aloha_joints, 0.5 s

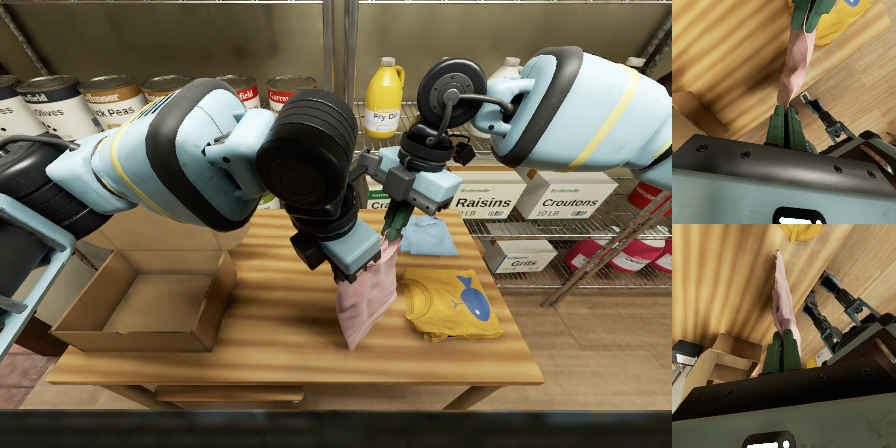R joints 109 33 -87 104 -70 88 122, 400 -89 1139, -12 19 -97, -76 -65 -3, 2. L joints 100 16 -75 119 88 -97 52, 328 -8 1134, 16 -14 -98, -77 -64 -3, 4. Torso joints 510. Base. Head 0 44. Camera 105 0 1439, 72 0 -69, 0 -100 0
[1.751, 0.285, -1.310, 2.082, 1.528, -1.693, 0.904, 0.03, 1.902, 0.581, -1.514, 1.820, -1.221, 1.532, 2.124, 0.02, 0.510, 0.000, 0.000, 0.000, 0.001, 0.768]

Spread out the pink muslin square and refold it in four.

[1.752, 0.301, -1.260, 2.073, 1.595, -1.692, 0.649, 0.00, 1.955, 0.664, -1.509, 1.966, -1.203, 1.501, 2.432, 0.00, 0.510, 0.000, 0.000, 0.000, 0.001, 0.767]
